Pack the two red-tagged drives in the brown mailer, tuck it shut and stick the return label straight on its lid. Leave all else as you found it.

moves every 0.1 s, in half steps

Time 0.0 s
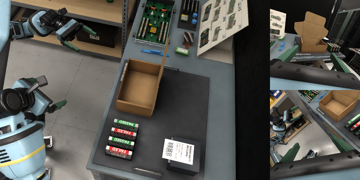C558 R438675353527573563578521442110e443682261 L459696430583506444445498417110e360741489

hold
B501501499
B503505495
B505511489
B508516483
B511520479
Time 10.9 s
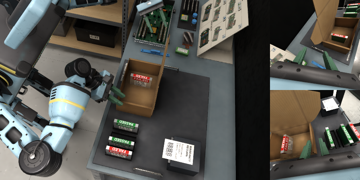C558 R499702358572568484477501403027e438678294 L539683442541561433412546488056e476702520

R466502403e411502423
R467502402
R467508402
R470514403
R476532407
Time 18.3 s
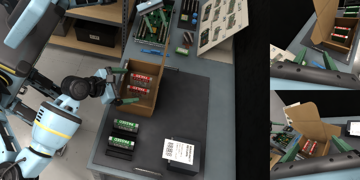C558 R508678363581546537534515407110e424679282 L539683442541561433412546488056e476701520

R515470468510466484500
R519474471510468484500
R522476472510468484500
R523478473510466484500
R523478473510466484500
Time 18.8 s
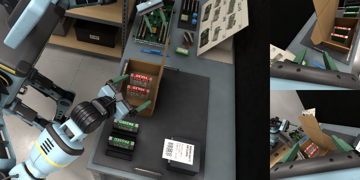C558 R513669353569528567565515426110e416685278 L539683442541561433412546488056e476701520

R523478475510466484500
R524480477510466484500 L504502498
R525482483510466484500 L513512487
R527484491510466484500 L525520474
R531490500510468484500 L531524469
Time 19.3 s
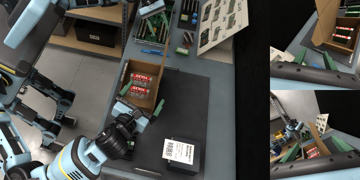C558 R521664348548512587587510451110e426694285 L543686438541562433412546488056e478702517

R536494509510468484500 L531524472
R538498519510468484500 L521518479
R539502525508470485500 L512510488
R528502522505478488500 L504504496
R517502512504488494500
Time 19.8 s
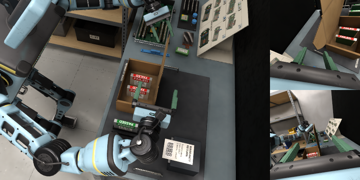C558 R530664353524501597597500476110e444694302 L547690434541561433412546488056e480704513

R506500504503494496500
hold
hold
hold
hold
R505500515498502501460
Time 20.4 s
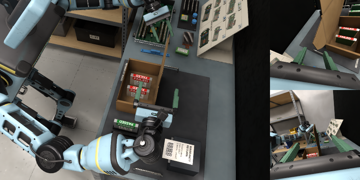C558 R530664353522500597597500478110e446693304 L547690434541561433412546488056e480704513

R510498533500502500460 L503504496
R508496543500500500460 L507518479
R510498542501500502460 L513534458
R510498539500500500460 L515540448
R507498537498500496460 L512540452
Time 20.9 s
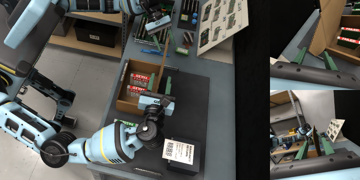C558 R533664365523500597597499477038e449693308 L549697425541562433412546488056e482706508

R494498525497500484460 L492528475
R484500512494500470469 L467516496500504500500
R478502504493500463500 L443508515500512500500
R478504504492500461500 L429506519500518500500
R479504503492500461500 L430506512500522500500
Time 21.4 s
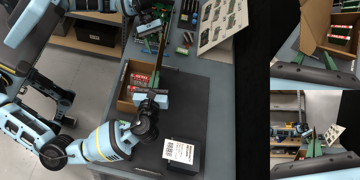C558 R528664368523500597593470478002e447697307 L537701426535561429412547497056e478710513

R481506503492500461500 L437508500500524500500
R480508501491500460500 L446508489500524500500
R482510500491502460500 L454508483501522502500
R485510501491502460500 L463508474501522502500
R489512501491502460500 L471508468500522500500
